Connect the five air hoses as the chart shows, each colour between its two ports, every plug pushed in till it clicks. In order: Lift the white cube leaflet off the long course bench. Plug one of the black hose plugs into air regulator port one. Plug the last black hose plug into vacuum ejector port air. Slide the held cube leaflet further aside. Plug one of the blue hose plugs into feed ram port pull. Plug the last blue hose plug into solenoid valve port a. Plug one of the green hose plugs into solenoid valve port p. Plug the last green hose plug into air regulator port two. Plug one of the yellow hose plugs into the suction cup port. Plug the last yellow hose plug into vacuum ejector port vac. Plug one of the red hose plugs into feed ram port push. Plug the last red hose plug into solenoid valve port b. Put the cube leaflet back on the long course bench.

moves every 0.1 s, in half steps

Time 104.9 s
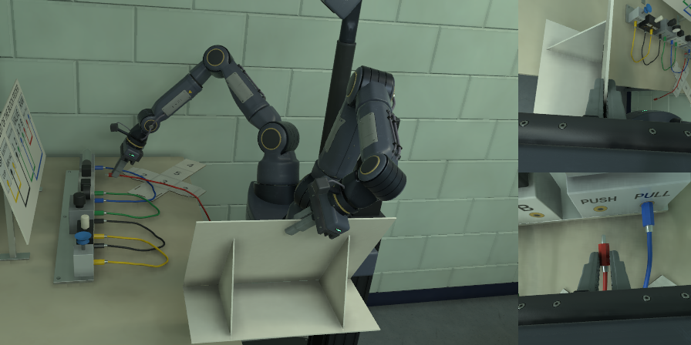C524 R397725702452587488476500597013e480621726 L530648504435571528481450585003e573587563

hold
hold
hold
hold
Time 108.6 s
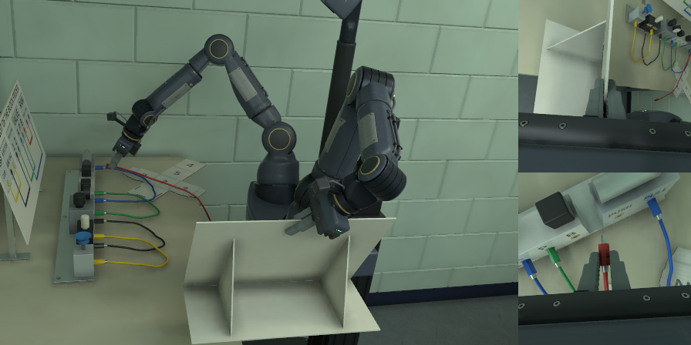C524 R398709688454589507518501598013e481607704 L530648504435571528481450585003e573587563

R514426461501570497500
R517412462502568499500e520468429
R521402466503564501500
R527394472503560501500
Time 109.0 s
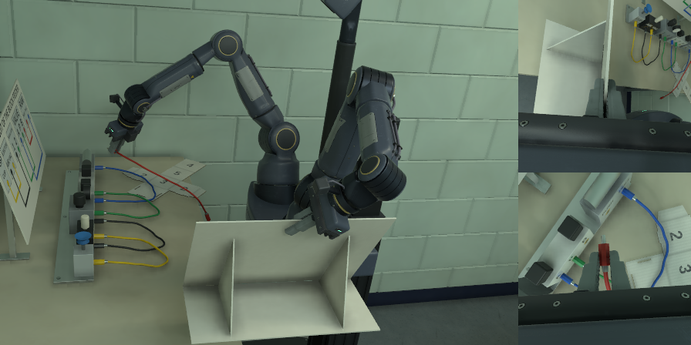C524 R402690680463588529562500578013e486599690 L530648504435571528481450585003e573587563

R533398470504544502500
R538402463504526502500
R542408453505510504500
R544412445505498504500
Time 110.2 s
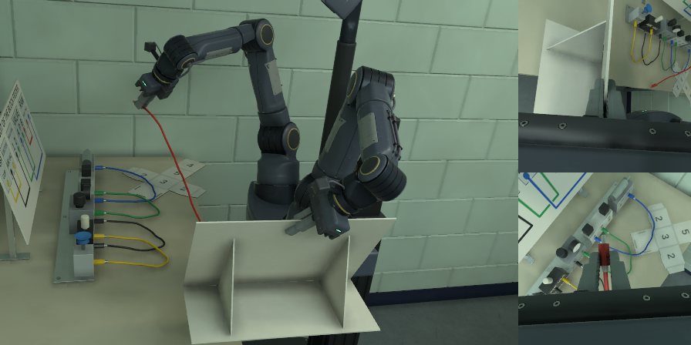C524 R431636640450579535557500582013e507588683 L531648504435571528481450585003e573587563

R539442448501494502500
R530458461500498500500
R518476480
hold
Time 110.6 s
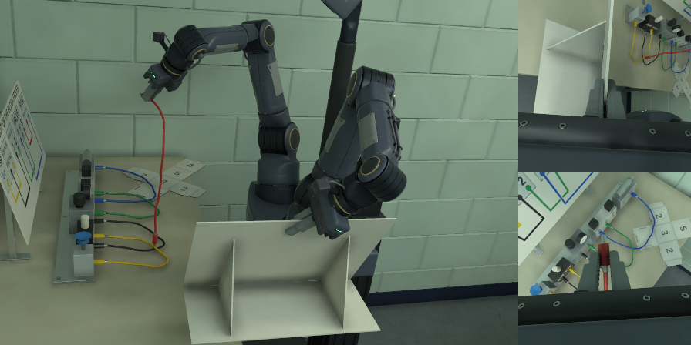C524 R436628633449579534556500583013e508587679 L531648504435571528481450585003e573587563

hold
hold
hold
hold
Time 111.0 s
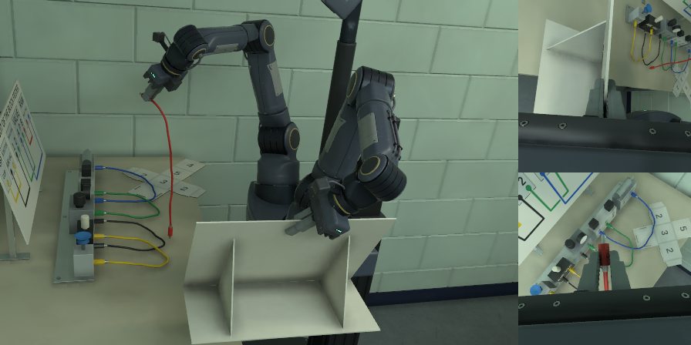C524 R436628633449579534556500583013e508587678 L531648504435571528482450585003e573587563

hold
R501498506
hold
hold
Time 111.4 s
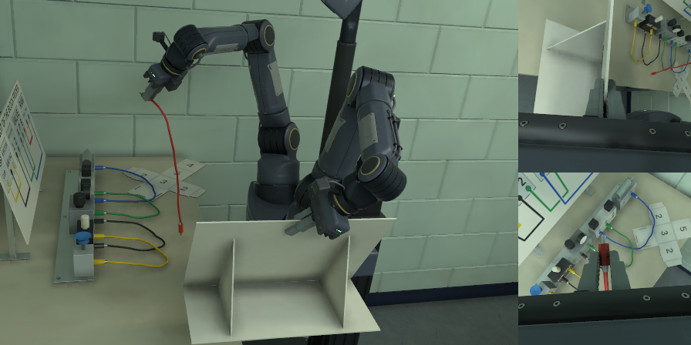C524 R436628633449579534556500583013e508587679 L531648504435571528482450585003e573587563

hold
hold
hold
hold
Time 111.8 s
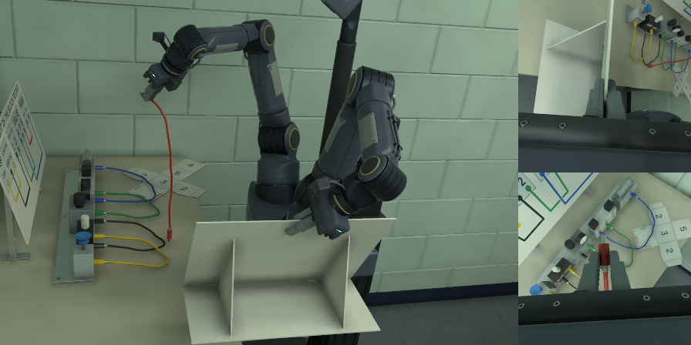C524 R436628633449579534556500583013e508587679 L531648504435571528482450585003e573587563

hold
hold
hold
hold
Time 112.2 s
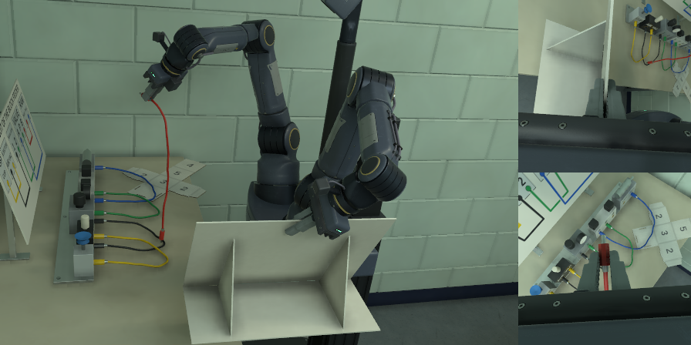C524 R436628633449579534556500583013e508587679 L531648504435571528482450585003e573587563

hold
hold
hold
hold
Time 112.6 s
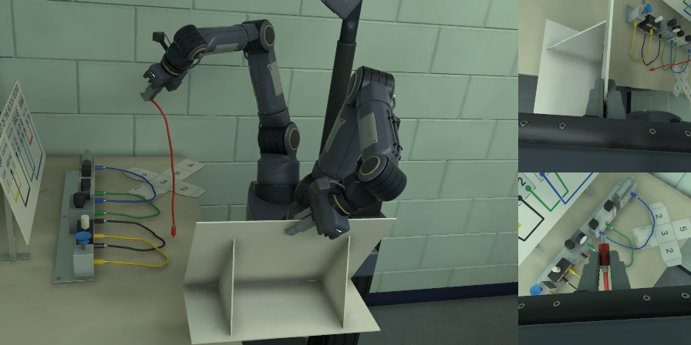C524 R436628633449579534556500583013e508587679 L531648504435571528482450585003e573587563

hold
hold
hold
hold
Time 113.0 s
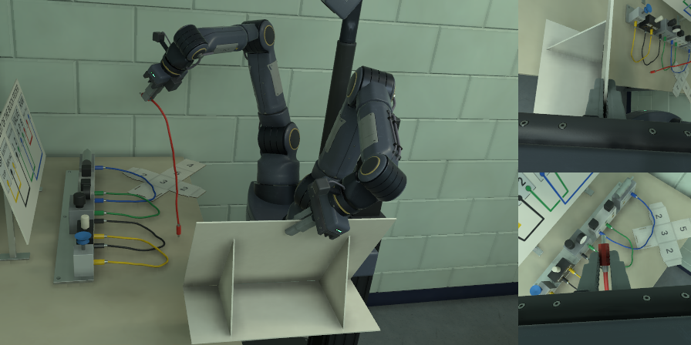C524 R436628633449579534556500583013e508587679 L531648504435571528482450585003e573587563

hold
hold
hold
hold
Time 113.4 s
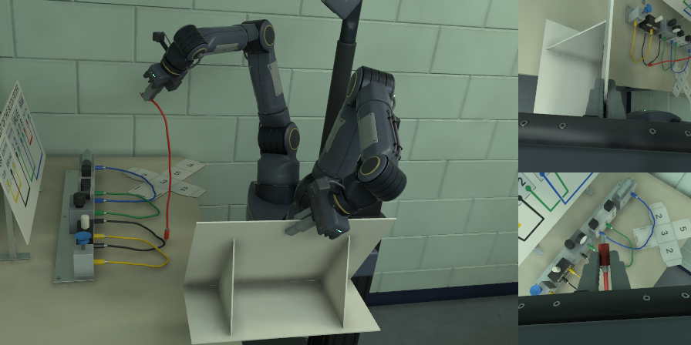C524 R436628633449579534556500583013e508587679 L531648504435571528482450585003e573587563

hold
hold
hold
hold
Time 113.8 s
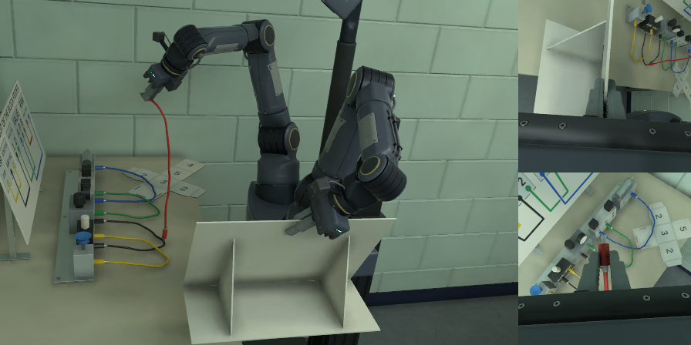C524 R436628633449579534556500583013e508587679 L531648504435571528482450585003e573587563

hold
hold
hold
hold
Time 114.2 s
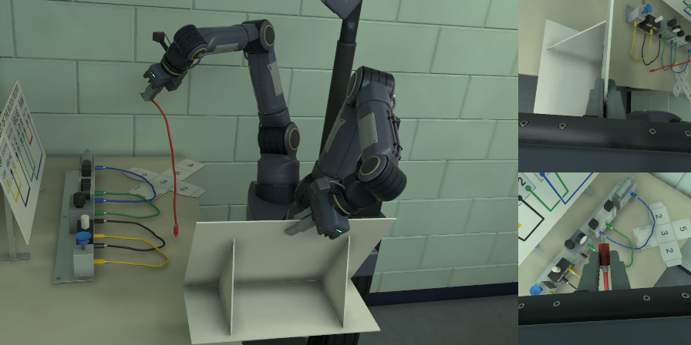C524 R436628633449579534556500583013e508587679 L531648504435571528482450585003e573587563

hold
hold
hold
hold
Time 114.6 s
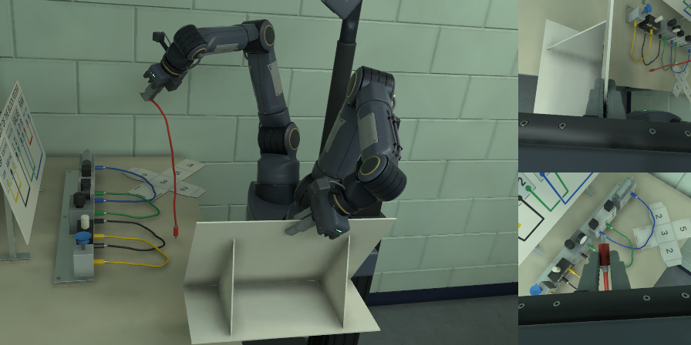C524 R436628633449579534556500583013e508587679 L531648504435571528482450585003e573587563

hold
hold
hold
hold
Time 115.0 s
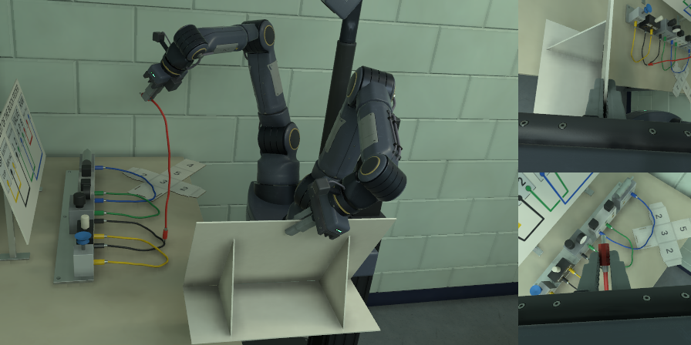C524 R436628633449579534556500583013e508587679 L531648504435571528482450585003e573587563

hold
hold
hold
hold
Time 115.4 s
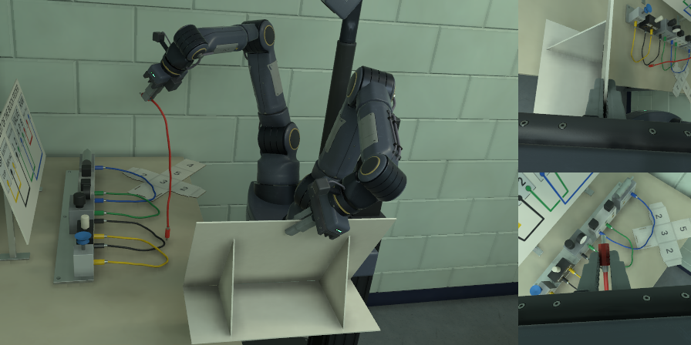C524 R436628633449579534556500583013e508587679 L531648504435571528482450585003e573587563

hold
hold
hold
hold
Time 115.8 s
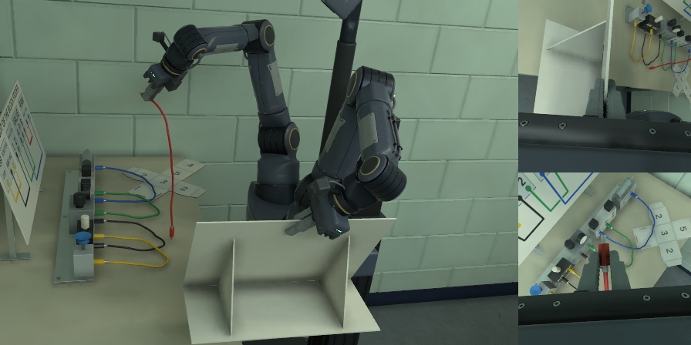C524 R436628633449579534556500583013e508587679 L531648504435571528482450585003e573587563

hold
R491506531
R479516562499504498500
R470524589494514494500
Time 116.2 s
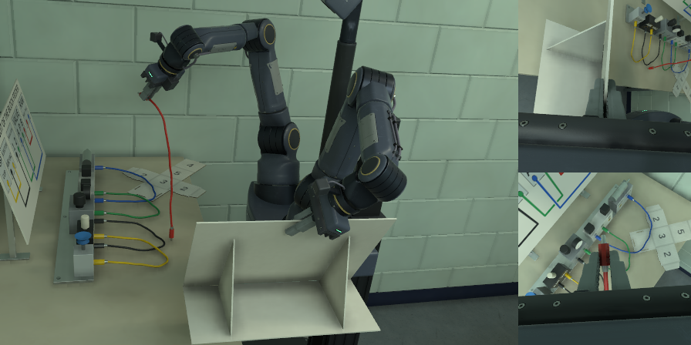C524 R432631642451580535558500582013e509587683 L531648504435571528482450585003e573587563

R464532606492524491500
R462542615491530489500
R463552616490534487500
R466562612490524492500
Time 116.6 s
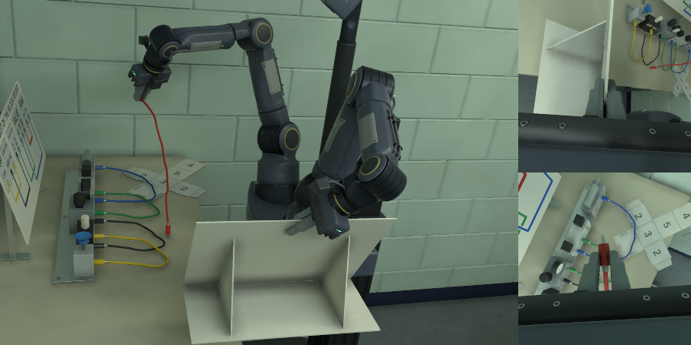C524 R423641666466586539575500566013e507588689 L531648504435571528482450585003e573587563

R466570605
R468578597500488500500
R469588591501470502500
R471600583502456503500
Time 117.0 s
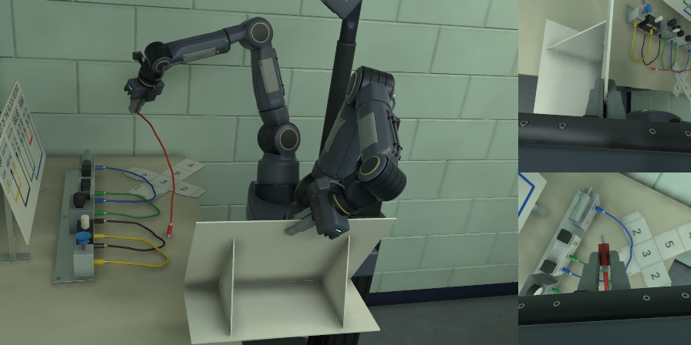C524 R416660687462586534566499575013e507589697 L530648504435571528482450585003e573587563

R475604571503446505500
R477606563501440506500
R478612556500436504500
R480614547499440503500
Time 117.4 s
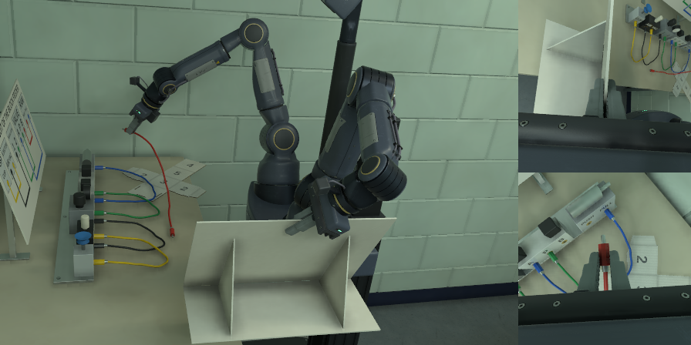C524 R410685701449585515527500596013e506591703 L531648504435571528482450585003e573587563

R479618539498446501500
R477624523499446498500
R475630508501444495500
R472622496500452493500
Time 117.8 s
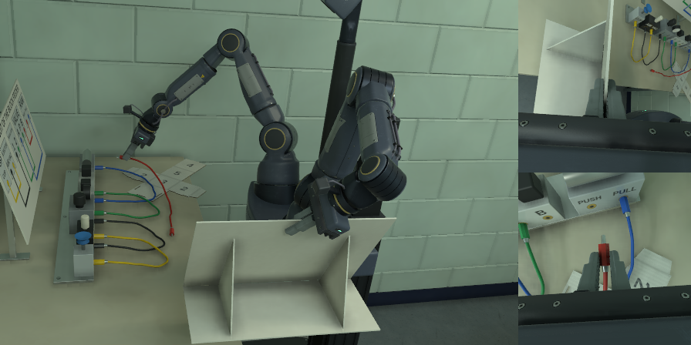C524 R405712705450586494488500599013e491604715 L530648504435571528482450585003e573587563

R469602491500466496500
R462568488501480497500
R458534486
R475510490
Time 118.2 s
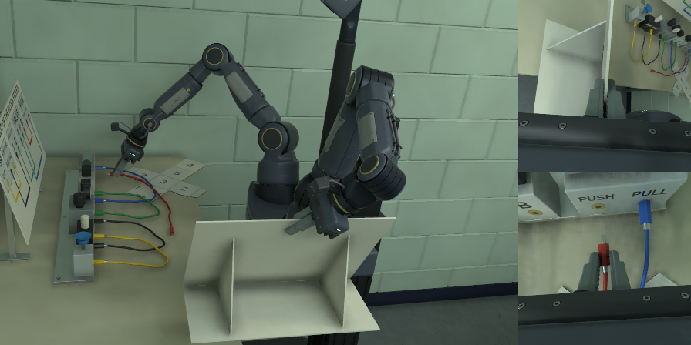C524 R397725703453588488476500597013e479619723 L530648504435571528482450585003e573587563

hold
hold
hold
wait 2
R500498500
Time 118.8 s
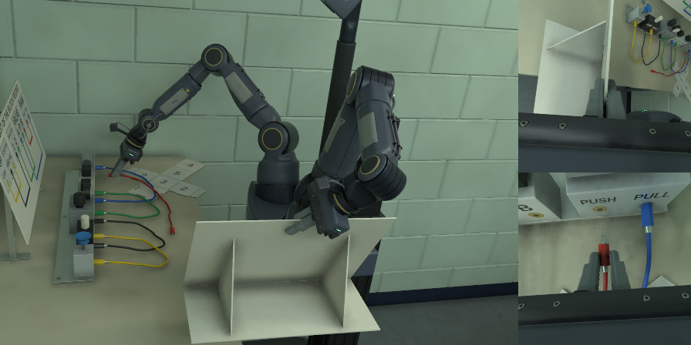C524 R396725702453587488476500597013e479619722 L530648504435571528481450585003e573587563

R501498497
hold
hold
R501498502
hold
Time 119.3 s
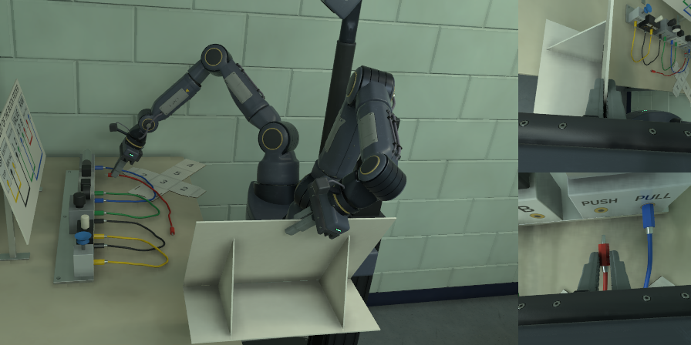C524 R396725702453587488476500597013e478619722 L530648504435571528481450585003e573587563

R495498499
R481498495
R473498493
R471498492
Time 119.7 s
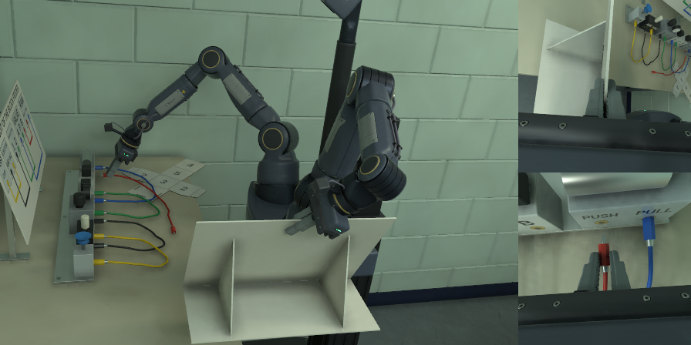C524 R391725701453588488476500597013e476622722 L530648504435571528481450585003e573587563

R477496493
R481498495
R484498496
R484498496
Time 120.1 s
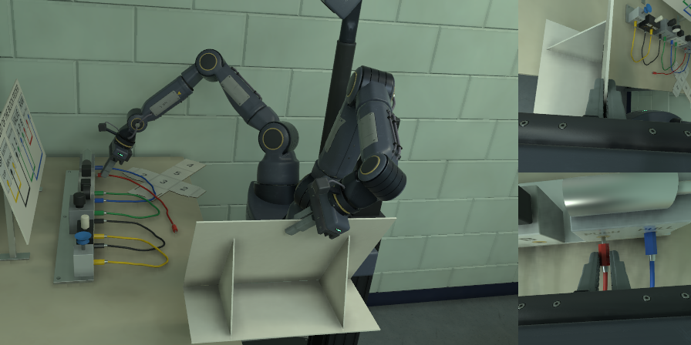C524 R388725700454588488475500597013e474624721 L531648504435571528482450585003e573587563

R479498496
R475498494499500503500
R476498496
hold
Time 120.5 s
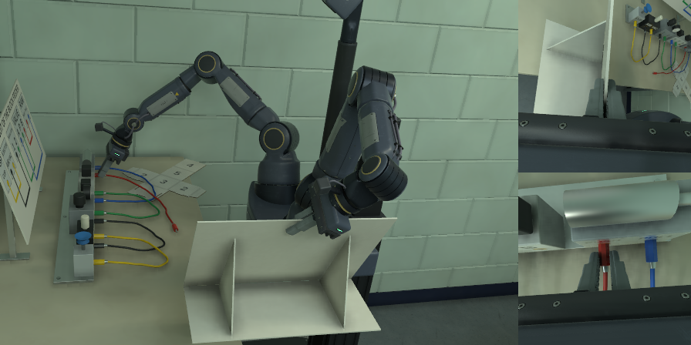C524 R385725699455588488475500597013e472626721 L531648504435571528482450585003e573587563

R490498499
R501498502
R507498503
hold
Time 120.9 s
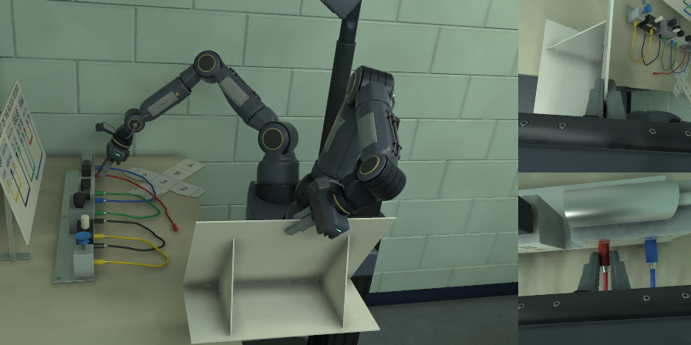C524 R385725699453587488475500597013e473625721 L530648504435571528481450585003e573587563

hold
hold
R505498501500500500513
hold
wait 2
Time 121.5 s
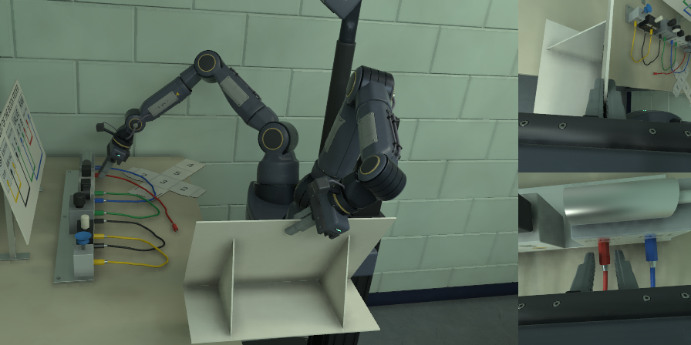C524 R386725699453587488475500597026e473625721 L531648504435571528481450585003e573587563

R503498501
hold
R510484501500500500508
R528458504500498500500
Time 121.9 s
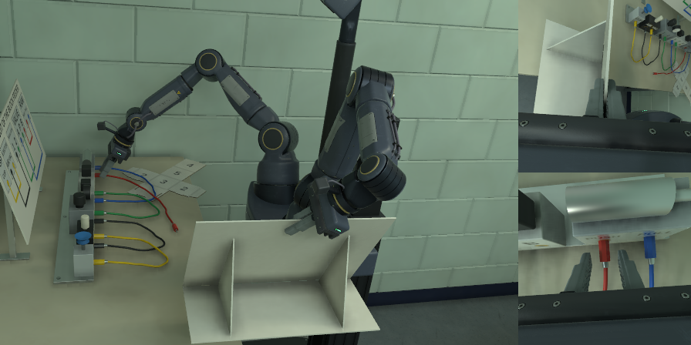C524 R387723699453587488475500597034e474624721 L530648504435571528481450585003e573587563

R554438493500482500500
R578434471499458498500
R590448448499440498500e567488560
R592472425502430499500e550504551
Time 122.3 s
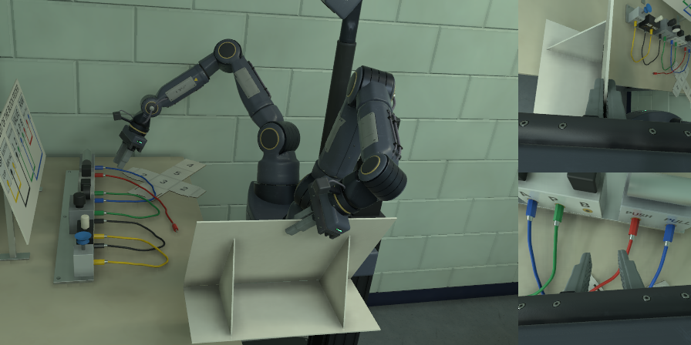C524 R404711691460588474445500583034e488617730 L531648504435571528481450585003e573587563

R594490412502426499500e530512538
R594498408501428497500
R594500408501428497500
R597502406501426497500
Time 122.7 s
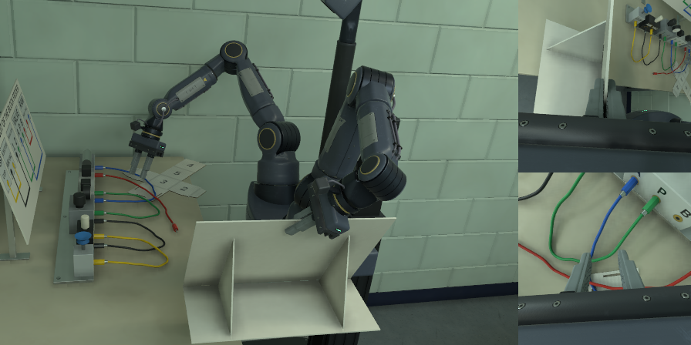C524 R424710672480589459410499543034e492619735 L530648504435571528482450585003e573587563

R596504408499426498500
R596504408499426498500
R594508412502428499500
R593516415502428499500
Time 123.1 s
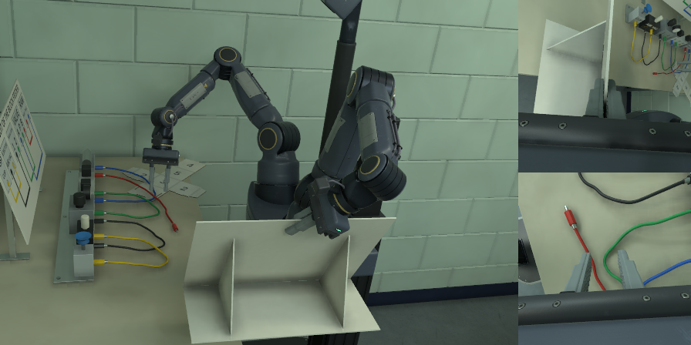C524 R445712652505589455401500489034e486624735 L530648504435571528481450585003e573587563

R580524428502440499500e447528471
R564532444500458500500e453526470
R544528464500474500500e468520478
R518512487e487508489
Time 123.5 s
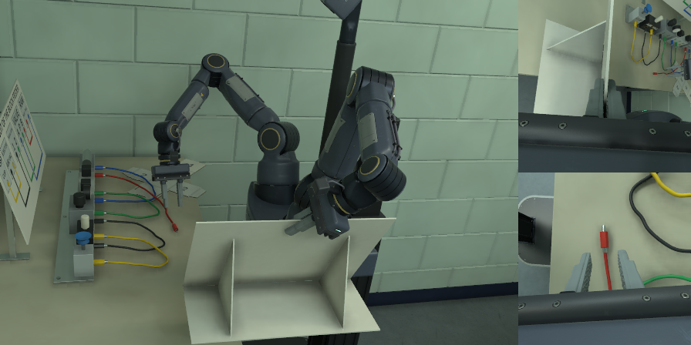C524 R457718641517590459408500461034e476630729 L530648504435571528481450585003e573587563

hold
R501498502
hold
R504510495500502500496
R509526485
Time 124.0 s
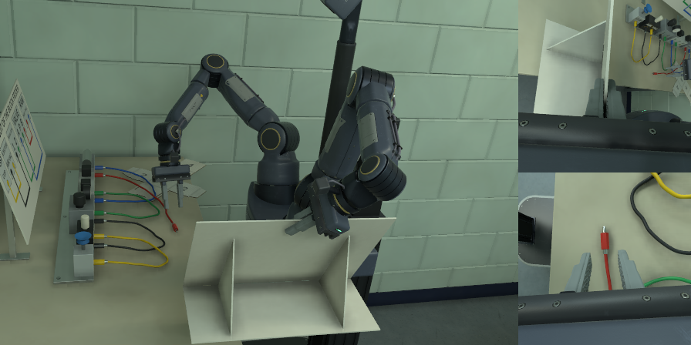C524 R457719641517590459408500462034e475630728 L530648504435571528481450585003e573587563

R511542477500504500500
R510550475
R509544480498504501500
R508536486
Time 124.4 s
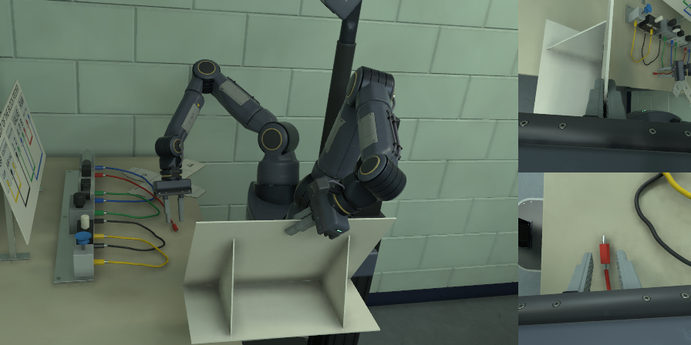C524 R459729636516589458407500464030e469635724 L530648504435571528481450585003e573587563

R505522492
hold
hold
R501498502500500500470
hold
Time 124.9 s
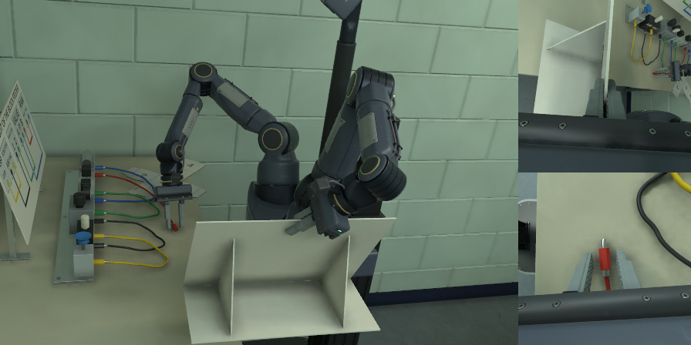C524 R459732635516589458407500464030e468637722 L531648504435571528481450585003e573587563

hold
hold
hold
hold
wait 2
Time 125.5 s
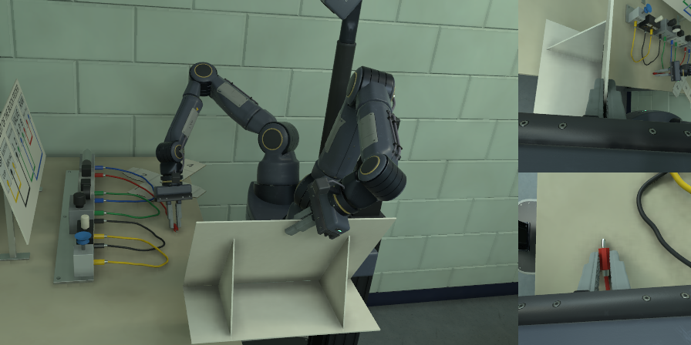C524 R459732635516589458407500464013e468637722 L531648504435571528481450585003e573587563

R492472510500504500500
R480442517500512500500
R462424530500534500500
R443424542500558500500
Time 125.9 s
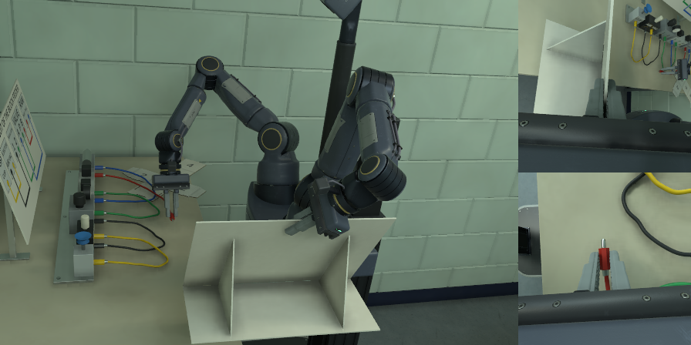C524 R455722638511589457403500476013e474630726 L530648504435571528482450585003e573587563

R427438556500570500500
R419460566500572500500
R415480573500572500500
R416492582501572502500e529458487
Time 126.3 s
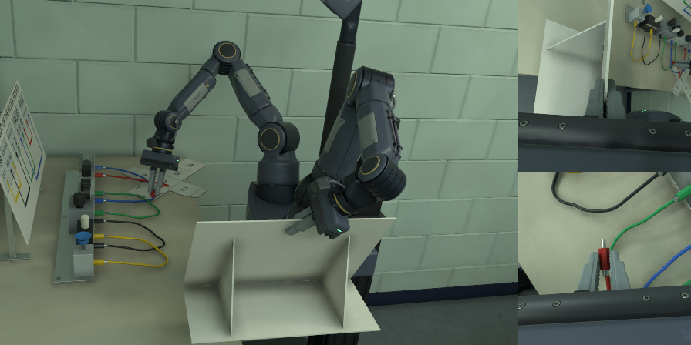C524 R437712652487590457405501530013e486618728 L531648504435571528481450585003e573587563

R416502589501574502500e518464480
R421508586501572502500e505474474
R422514587501572502500e494480466
R423520585501572502500e480484456
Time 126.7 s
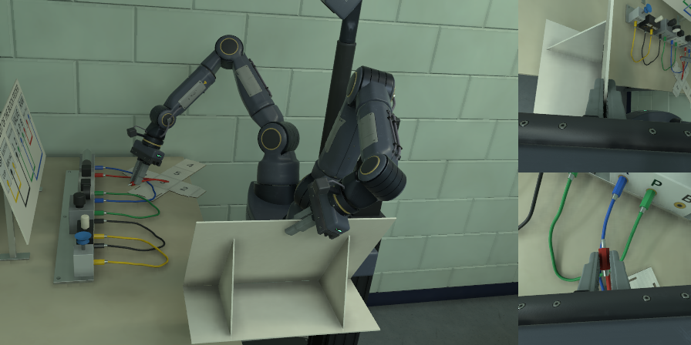C524 R419714671466590471435500576013e487612723 L530648504435571528481450585003e573587563

R427538573500570500500e460494438
R434550552500562500500e444504424
R442542524501540502500e446516439
R452526501504518502500e459522464
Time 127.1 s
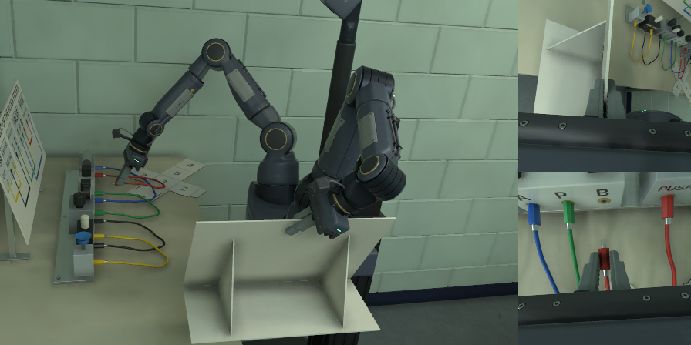C524 R404723682457589487473501596013e477613711 L530648504435571528481450585003e573587563

R474512495e478516483
R495502496500500500500e491504494
Re497500499
R503500501
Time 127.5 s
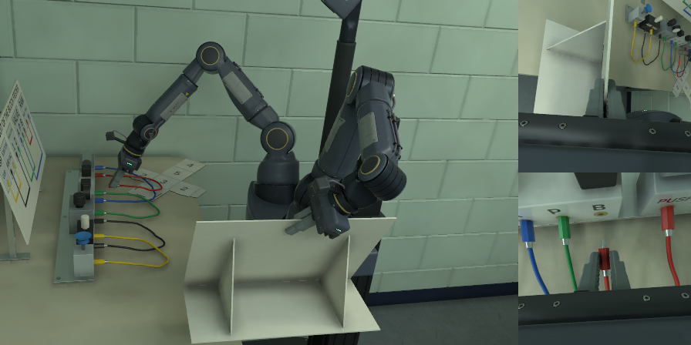C524 R400725681457589489476500597013e475615709 L531648504435571528482450585003e573587563

hold
hold
hold
hold
R486500497
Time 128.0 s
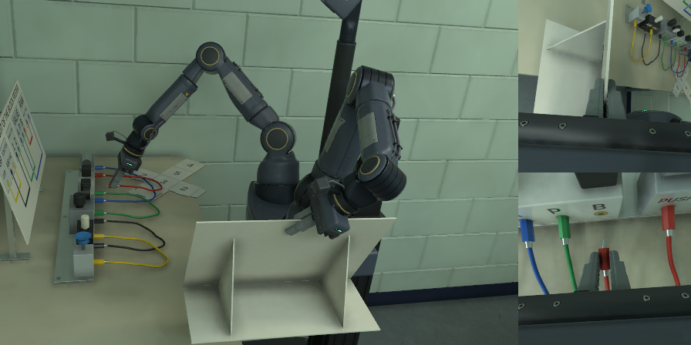C524 R400725681457589489476500597013e474615709 L531648504435571528481450585003e573587563

R473500493
R470500493
R474498495
R478498495
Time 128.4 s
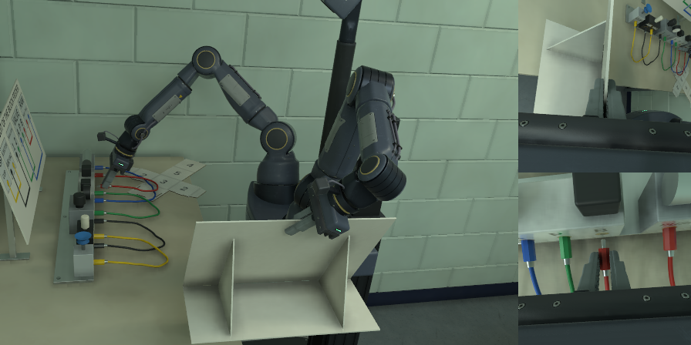C524 R393725679457590489476500597013e471619709 L530648504435571528482450585003e573587563

R484498496
R484498496
R481498495
R475500494
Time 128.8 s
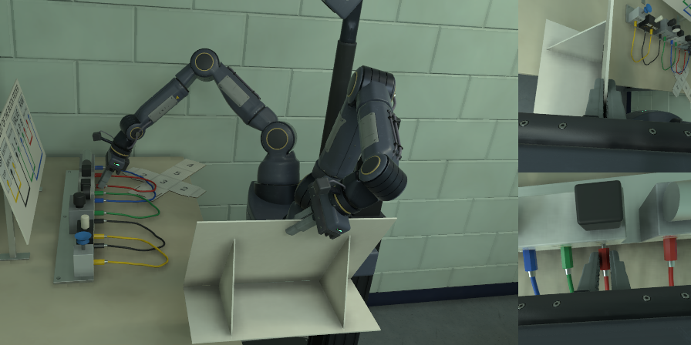C524 R390725679458590489476500597013e470621709 L531648504435571528482450585003e573587563

R475500494
R476500496
R485500498
R496500500
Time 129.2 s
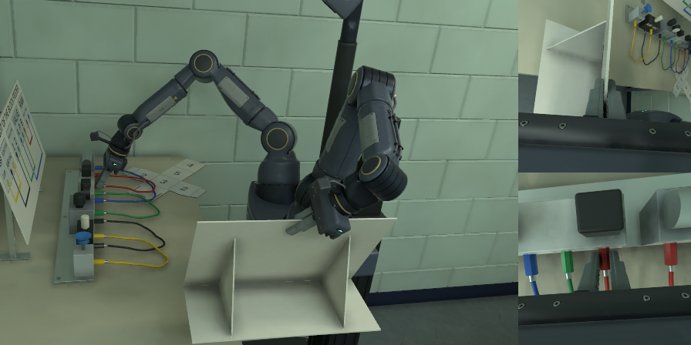C524 R389725678458590489476500597013e469622709 L531648504435571528482450585003e573587563

R505500501
R507500503
hold
hold
R505500501500500500513
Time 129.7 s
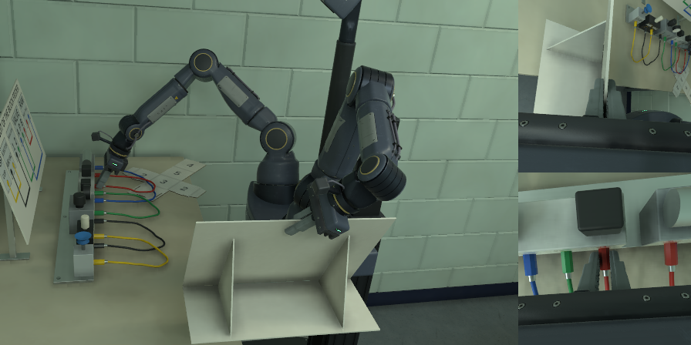C524 R389725678456589489476500597013e469621709 L530648504435571528481450585003e573587563

hold
hold
hold
hold
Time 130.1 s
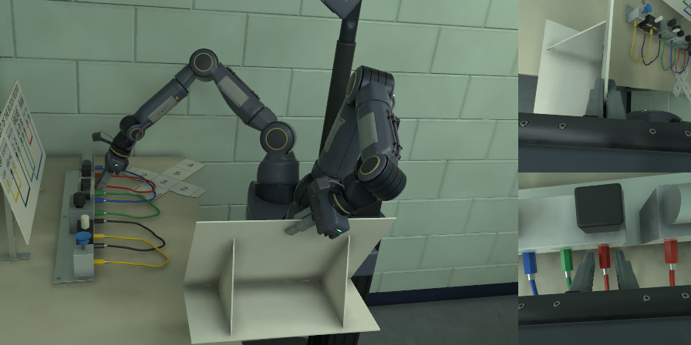C524 R390725678456589489476500597026e469621709 L531648504435571528482450585003e573587563

hold
R504492502 L499498503500502500500
R518470506 L483498515500518500500
R537442515 L468500529501534502500
